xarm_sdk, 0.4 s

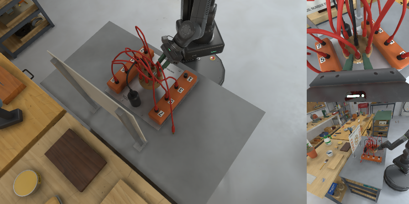R 382 -321 135, 20 -68 -71, -96 -28 0, 28. Base. Camera 970 -370 981, -43 -2 -90, 17 98 -10
arm.set_servo_cartesian([382.2, -321.0, 134.7, -179.7, -44.9, -74.2])
arm.set_gripper_position(214)
base.move(0.0, 0.0, 0.0)

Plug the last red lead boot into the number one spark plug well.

arm.set_servo_cartesian([380.6, -314.7, 140.1, -179.7, -45.0, -74.3])
